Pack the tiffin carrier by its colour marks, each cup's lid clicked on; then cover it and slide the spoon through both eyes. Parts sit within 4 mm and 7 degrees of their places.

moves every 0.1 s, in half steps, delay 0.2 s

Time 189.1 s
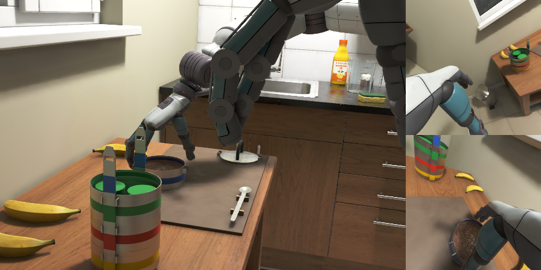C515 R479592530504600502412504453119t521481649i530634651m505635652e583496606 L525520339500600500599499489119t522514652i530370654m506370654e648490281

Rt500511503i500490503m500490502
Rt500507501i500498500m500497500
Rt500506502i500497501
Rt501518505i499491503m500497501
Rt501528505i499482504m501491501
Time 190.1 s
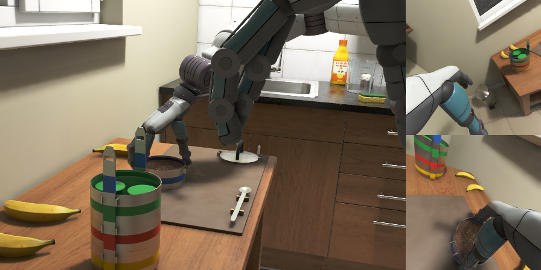C515 R479593530504600502412504453114t521491653i531625655m505625655e583497606 L525520339500600500599500489119t522514652i530370654m506370654e648490281

R496482480500510500500
R491460459500520500500
R490438440501528502500e470476478
R487422425503534501500e456466466
R484414415502540499500e446464456
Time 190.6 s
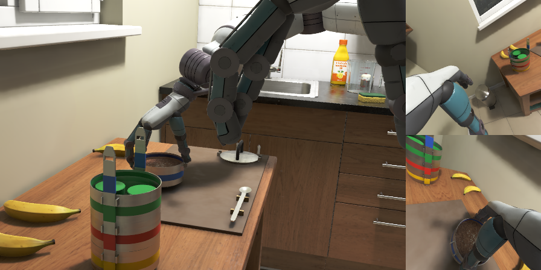C515 R477588523504600501407504463114t521491653i531625655m505625655e581495605 L525520339501600499599499489119t522514652i530370654m506370654e648490281

R482412411500542500500e439460446
R482414411500542500500e434458437
R482416411500542500500t502531504i497481503e434456431
R482414411503542501500e434452422
R484414411502542499500e435448414
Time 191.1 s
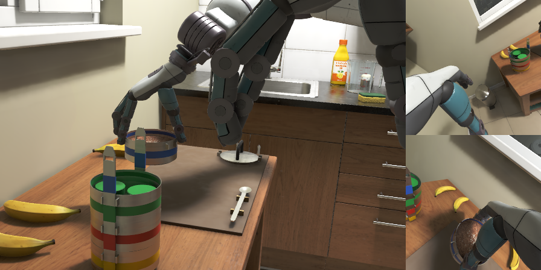C515 R472563498504600499400504505114t521491653i531625655m505625655e563483589 L525520339501600499599499489119t522514652i530370654m506370654e648490281

R484414411502542499500e436448403
R482414409502542499500e440446395
R482416409502542499500e444448390
R483428405502544499500e448454380
R483446399500548500500e447466366
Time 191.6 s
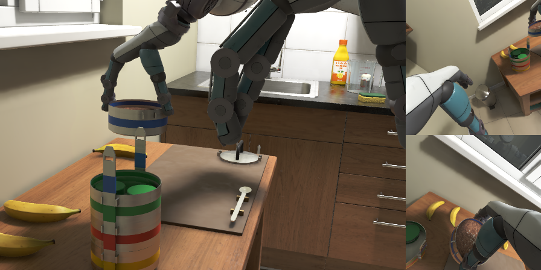C515 R468540474504600498410504544114t522491653i530625655m505625655e546470563 L525520339501600499599499489119t522514652i530370654m506370654e648490281

R480462389500552500500e450480354
R479476387502554499500e454490340
R481490395502550499500e465500350
R484496409503542501500
R489502438503528501500
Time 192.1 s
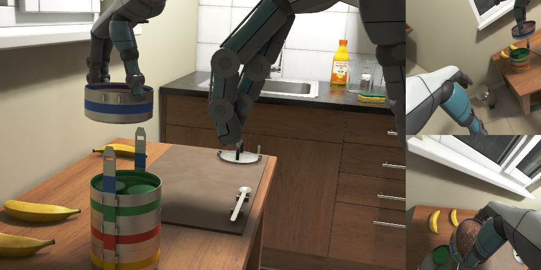C515 R462531445503600496441505581114t522491653i530625655m505625655e534465524 L525520339501600499599499489119t522514652i530370654m506370654e648490281

R495504466500516500500t499531504i498482504m502489501
R498504488500508500500
R499504498
hold
hold
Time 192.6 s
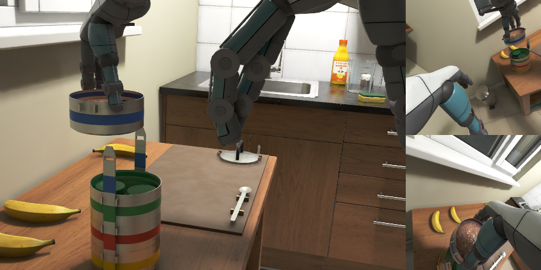C515 R461533436502600497454504589115t521490653i531626655m505625655e532468509 L525520339500600499599499489119t522514652i530370654m506370654e648490281

hold
hold
hold
R502502499
R504508499498498501500
R510516497
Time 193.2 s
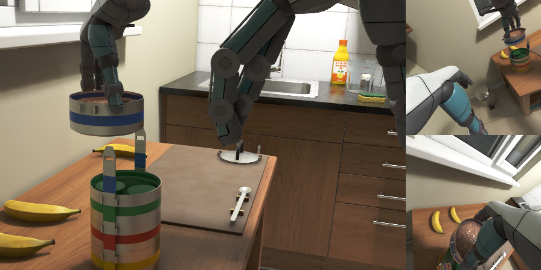C515 R461533436502600497454504589115t521490653i531626655m505625655e532468510 L525520339500600500599499489119t522514652i530370654m506370654e648490281

R518520496501498502500
R527526493e500504508
R531530492500498500500e497508505
R527530493e497510505
R520530496e496514501
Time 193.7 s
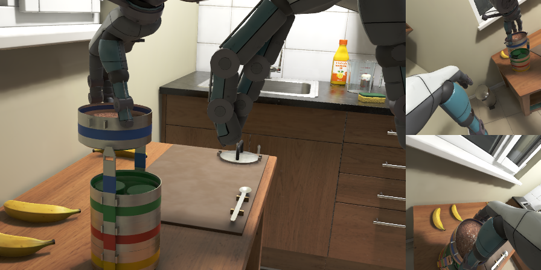C515 R466540435501600496452504588115t521490653i531626655m505625655e531471512 L525520339500600500599500489119t522514652i530370654m506370654e648490281

R511536496e495520497
R506540498e495520497
R502540499e496520499
R500538500e495522497
R500534500e497516497
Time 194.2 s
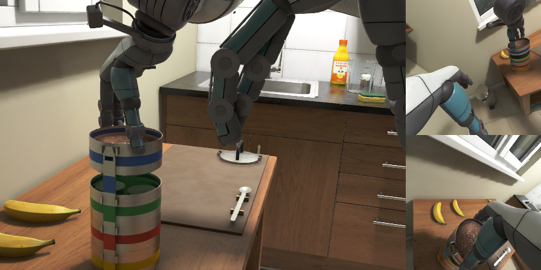C515 R469550434501600496452504588115t521490653i531626655m505625655e530476512 L524520339500600500599500489119t522514652i530370654m506370654e648490281

R502524499
R502512499
R500506500i497481503m503489500
hold
hold
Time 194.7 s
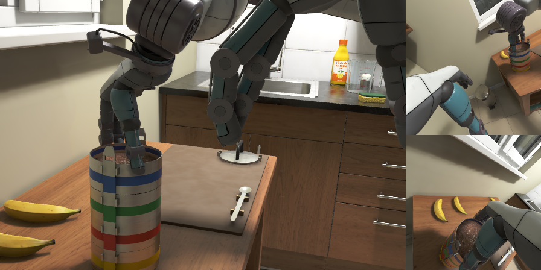C515 R469556434501600496452504588114t521490653i530626655m505625655e530479512 L525520339500600500599500489119t522514652i530370654m506370654e648490281

hold
hold
R500500500
R500502500
hold
R502502499
R500504500
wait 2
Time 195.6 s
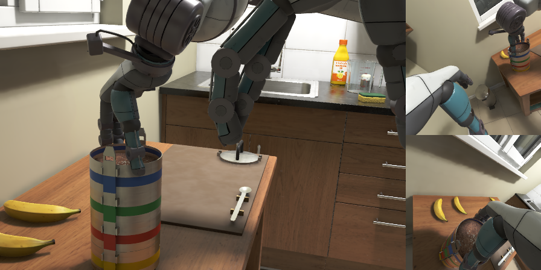C515 R469557434501600496452504588114t521490653i530625655m505625654e530479511 L525520339500600500599500489119t522514652i530370654m506370654e648490281

Rt501523504i497487503m502492501
R500502500t500508502i499496501m501497501
Rt500499500i500499500m500501500
Ri500499500
Ri500501500m500501500
Rt500501500m500501500
Rt500499500i500502500m500503500
Rt500494497i500505497m500507498
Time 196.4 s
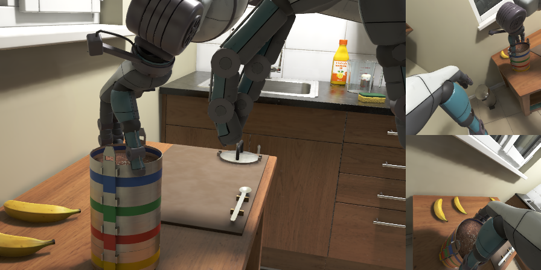C515 R469557434501600496452504588119t521488652i530628654m505627655e530479512 L525520339500600500599500489119t522514652i530370654m506370654e648490281

Rt500491496i500508496m500508498
Rt500494497i500509495m500505498
Rt500498499i499510494
R500496500i500508495m501500499
R500486500i500500499
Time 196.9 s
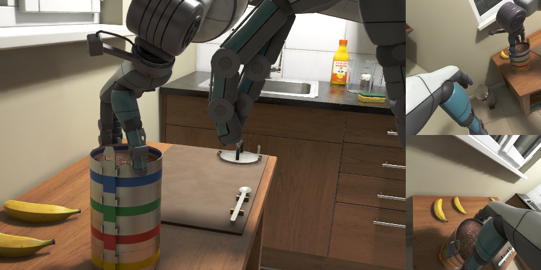C515 R469557434501600496452504588119t521480649i530632653m505635652e530479512 L525520339500600500599500489119t522514652i530370654m506370654e648490281

R502470506
R507450517500498500500
R513440534500494500500e513456540
R522442558500492500500
R533460580500488500500t500503502i500497502m500498502
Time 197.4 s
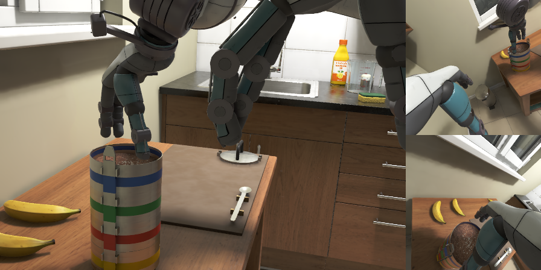C515 R470547437501600496450504587119t521481649i530635650m506635652e531473517 L525520339500600500599499489119t522514652i530370654m506370654e648490281

R539486597502486499500t500507503i500494503m500494503
R542510606501484497500t500510504i500491504m500491503e532490616
R543526608501484497500t500511502i500490502m500489501e539494618
R544532608500484500500t500509501i500490501m500489500e544506618
R546534607500484500500t500509501i500491500m500489500e549514617
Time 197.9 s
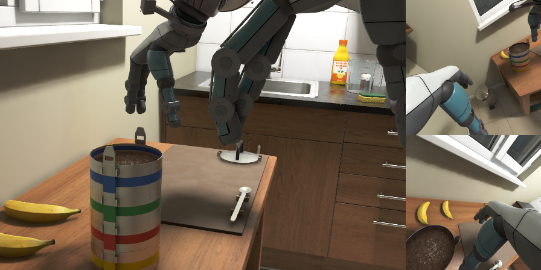C515 R481545463501600497439503579116t521490653i530626655m506626655e539468546 L525520339500600500599500489119t522514652i530370654m506370654e648490281

R544532608502484499500t500509501i500492500m500490500e556510610
R545536610501482497500i500491500m500490500e564516610
R544532608500482500500t500503498i500490500m500489500e572520609
R544532608500484500500t500502498i500489500m500489500e580520607
R544532608502484499500t500505499i500489500m500489500e587520603
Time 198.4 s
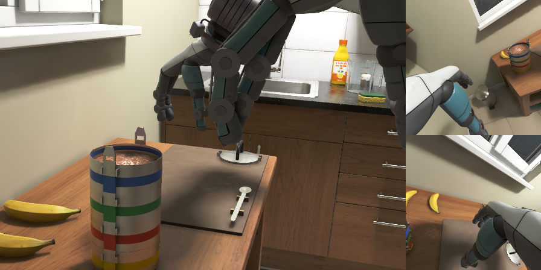C515 R494554493501600498427502568087t521502654i530610655m506609655e556472578 L525520339500600500599500489119t522514652i530370654m506370654e648490281

R546534607502484499500t500508500i500489500m500489500e593524596
R546532607500484500500t500510500i500489500m500489500e606530597
R545532610500484500500t500511500i500489500m500489500e615536592
R545534610500484500500t500511500i500489500m500495500e620540582
R544534608500484500500t500511500i500495500m499495500e628536575
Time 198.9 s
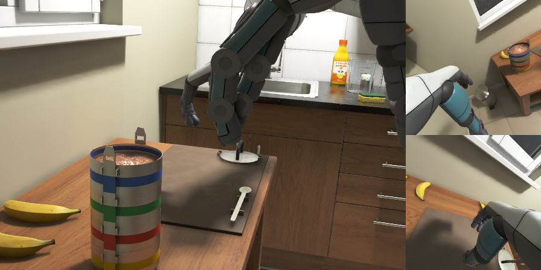C515 R506563522501600499417501555057t521514653i530592655m506591655e584480605 L525520339500600500599500489119t522514652i530370654m506370654e649490281

R544534608500484500500t500511500i500496500e637540568
R545532610502484499500t500506500i500499500m500499500e643548560
R547532609503484501500t500505499i500494499m500497499e645548547
R546534607501484502500t500501500i500499500m500499500e645548534
R544534608500484500500t500503500
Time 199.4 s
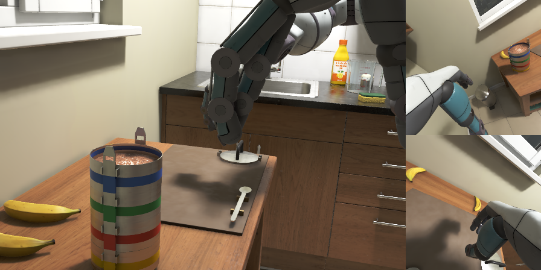C515 R519573552501600500409501541038t522527653i530585654m506586654e621492622 L525520339500600500599500489119t522514652i530370654m506370654e649490281

R545534610500484500500t500505500i500498500m500499500
R543534602500484500500t501515497i500491498m500495499
R537530591501486502500t500501500i500502500m500501500
R530526570501490502500
R519522546500494500500i500506501m500503500e551520495
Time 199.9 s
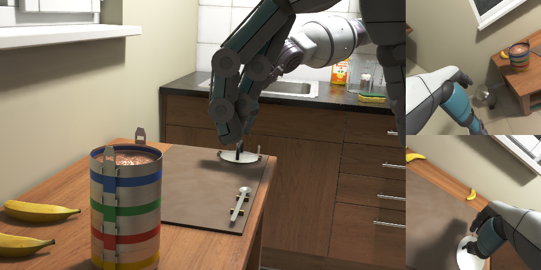C515 R530582580500600500404500527023t522537652i530579654m506583654e656503625 L525520339500600500599500489119t522514652i530370654m506370654e649490281

R510516524e522512497
R502510508
R500506500
hold
hold
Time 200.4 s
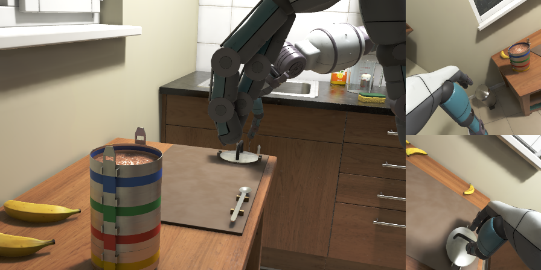C515 R533586586500600500403500524034t521531653i530585654m506585654e662506624 L525520339500600500599500489119t522514652i530370654m506370654e648490281

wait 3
R500502500
R497508499
R497516499
R498524501t500502500i500499500m500499500
R500528500t500505500i500495500m500496500
R500528500
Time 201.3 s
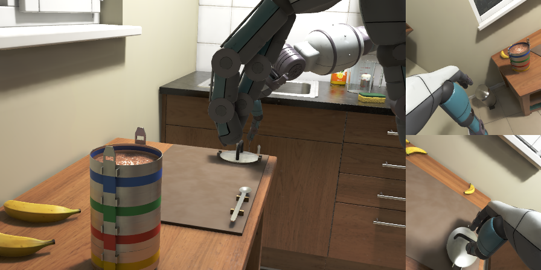C515 R533587586500600500403500525034t521531653i530585654m506585654e661505624 L525520339500600500599500489119t522514652i530370654m506370654e648490281

R500520500t500504500i500495500m500496500
R500510500t500504500i500495500m500496500
R500504500i500495500m500496500
Rt500504500i500495500m500496500
Rt500504500i500495500m500496500
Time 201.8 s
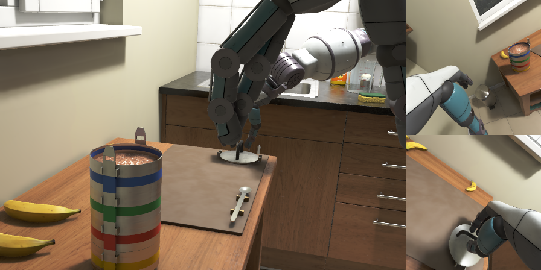C515 R533593586500600500403500525020t522537653i530577655m506579654e659505624 L525520339500600500599500489119t522514652i530370654m506370654e648490281

Rt500504500i500495500m500496500
Rt499504500i500495500m500496500
Rt499504500m500496500
Rt500502500i500500499m500496500
Rt500499500i500501500m500496501
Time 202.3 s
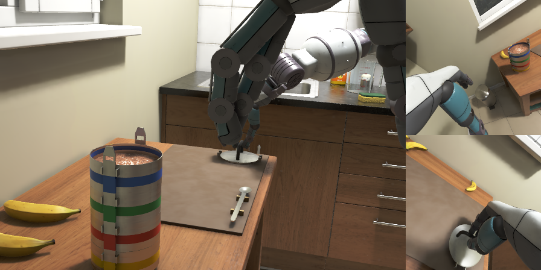C515 R533594586500600500403500525009t521543653i530571655m506573654e659505624 L525520339500600500599500489119t522514652i530370654m506370654e648490281

Rt500506499i500495499m500499500
Rt502517494i500488496m501496497
R499500498t503527490i499482493m501493496
R494496489500496500500t503529488i499481492m501492496
R490488476500492500500i499481492m500491496
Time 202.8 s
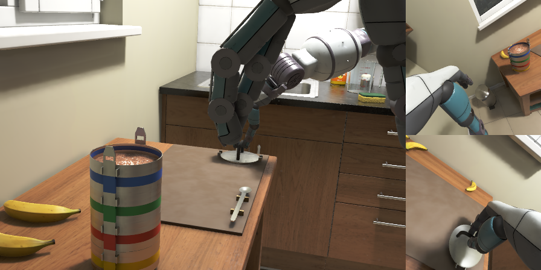C515 R533594586500600500403500525005t521545653i530569655m506571654e659505624 L525520339500600500599500489119t522514652i530370654m506370654e648490281

R481474452500486500500
R471462429500480500500
R462454411500474500500
R458450400500470500500
R457448396499470498500
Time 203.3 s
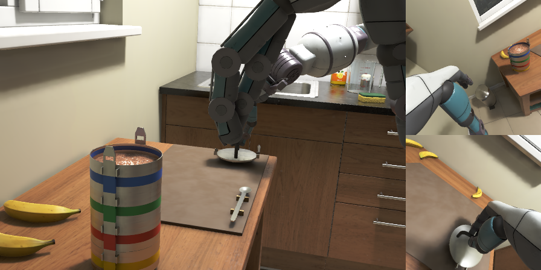C515 R529589576500600500401500514004t521546653i528569654m506571654e652503625 L525520339500600499599500489119t522514652i530370654m506370654e648490281

R457446396497470499500
R456446394498470501500
R458446394498470501500
R459448396500470500500e405464478
R457448396500470500500e403458472 Le500502500
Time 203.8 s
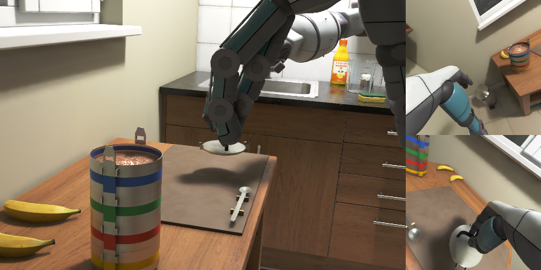C515 R517574548500600501401501486004t521546653i528569654m506571654e629496624 L525520339501600499599499489119t522514652i530370654m506370654e648490281

R457446396498470501500e403460466
R457448396497470499500e406462462
R457444396498470501500e406456454
R459448396500470500500
R459448396500470500500
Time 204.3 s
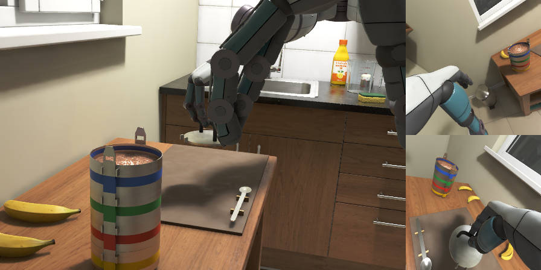C515 R504558516501600501410501456004t521546653i528569654m506571654e597483613 L525520339500600499599499489119t522514652i530370654m506370654e648490281

R457448396498470501500e414466441
R457448396498470501500e417466436
R457448396500470500500e417470430
R459448396500470500500e421480429
R459450396498470501500e424488425
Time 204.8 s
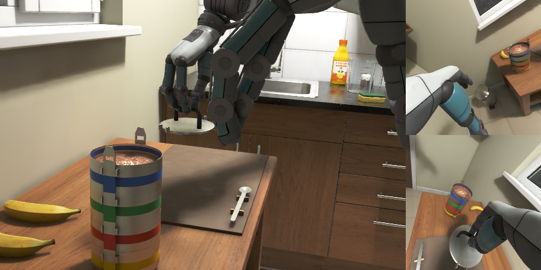C515 R493545491501600501425501434004t521546653i528569654m506571654e578475599 L525520339501600499599499489119t522514652i530370654m506370654e648490281

R456458394498468501500e424492419
R456468392498468501500e424500413
R454476389498468501500e424508405
R454484389500468500500e426518399
R459492398501472502500e436520403
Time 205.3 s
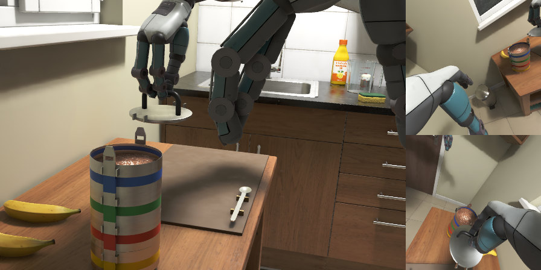C515 R481533462501600501448502415004t521546653i528569654m506571654e556472577 L525520339500600499599499489119t522514652i530370654m506370654e648490281

R467500414501476502500e451524419
R478500442498484501500e466516439
R487504466498490501500
R494504487
R499506498
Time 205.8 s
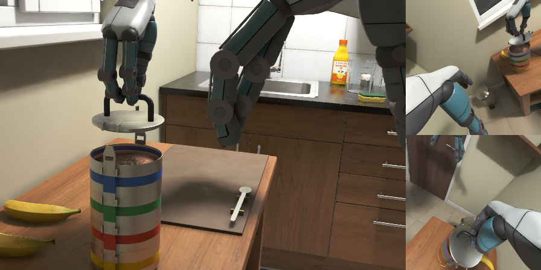C515 R471531436501600502471502404004t521546653i528569654m506571654e539477552 L524520339501600500599499489119t522514652i530370654m506370654e648490281

hold
hold
hold
hold
R500500500
hold
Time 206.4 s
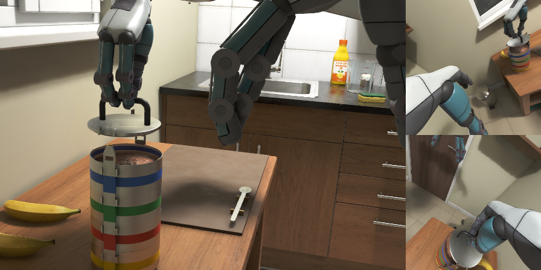C515 R471532435500600502472502404004t521546653i528569654m506571654e539478551 L525520339500600500599500489119t522514652i530370654m506370654e648490281

hold
R499502498500498500500
R501504497497496497500
R503508495496494495500
R503510497497494497500t503526490i501480492
R501508497
R500510500
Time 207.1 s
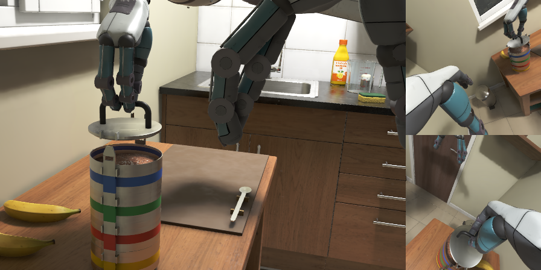C515 R471534434503600500476500403004t521546653i529569655m506571654e538481551 L525520339500600500599499489119t522514652i530370654m506370654e648490281

R502510499
R502510499
R500510500
R500510500
R500510500
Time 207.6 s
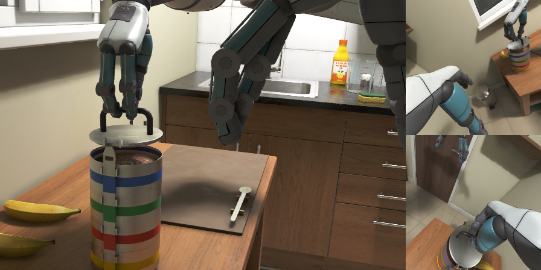C515 R471537434503600499476500403004t521545653i530569655m506571654e538483551 L525520339500600500599500489119t522514652i530370654m506370654e648490281

R500510500
R500512500
R500512500
R500512500
R500510500
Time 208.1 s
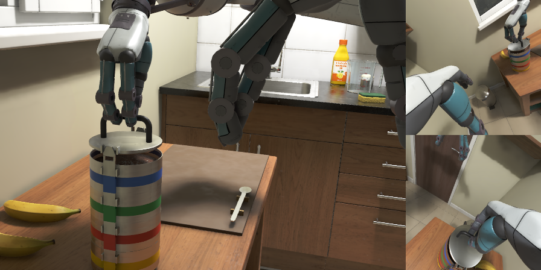C515 R471540434503600499476500403004t521545653i530569655m506570654e538485551 L525520339500600500599500489119t522514652i530370654m506370654e648490281

R500510500e500500500
R502510499e500500500
R502510499e500500500
R500512500
R500512500
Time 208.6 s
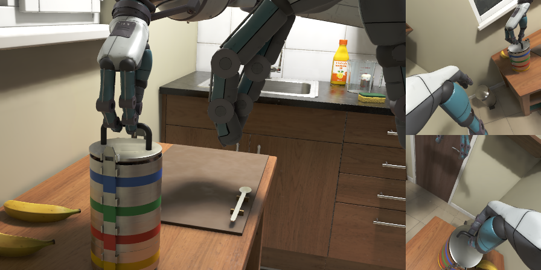C515 R471543434503600499476500403004t521545653i530569655m506570654e538485551 L525520339500600500599500489119t522514652i530370654m506370654e648490281

R500508500
R500500500t503527489
hold
R500500500
hold
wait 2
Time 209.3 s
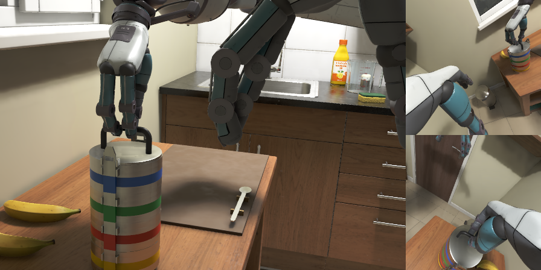C515 R471544434503600499476500403005t521544653i530569655m505570654e538486551 L525520339500600500599500489119t522514652i530370654m506370654e648490281

Rt502521493i499485494m500494497
R500498500t501507498i500495498m500498499
Rt500499500i500501500m500501500
hold
Rm500501500
R500498500t500500499i500501500
R500494500t500498500i500503500m500503500
R500486500t500494500i500509499m500506500
R500474500t500490500i500511499m500510500
R500468500m500509500
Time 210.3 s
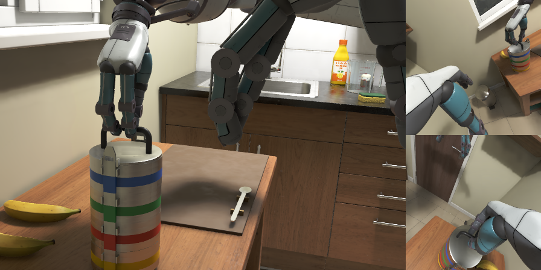C515 R471543434503600499476500403011t521542653i530573655m505573654e538485551 L525520339500600500599500489119t522514652i530370654m506370654e648490281

R500472500m500505500
R500482500t500499500
R500492500
hold
R500500500
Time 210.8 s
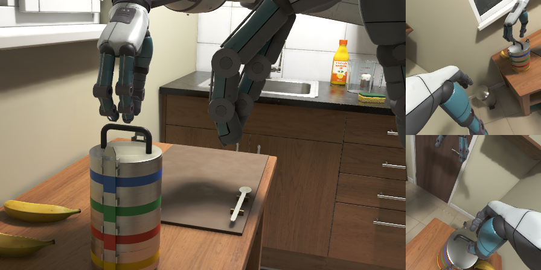C515 R471537434502600499476500403030t521533653i530583654m505583654e538483551 L525520339500600500599500489119t522514652i530370654m506370654e648490281

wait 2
Rt500495501i499507502m501496498
Rt500481503i497522504m501481483
Rt500466502i494536501m502475463
Rt500461498i493535497m502479451
Rt500472496i494524495m502491460
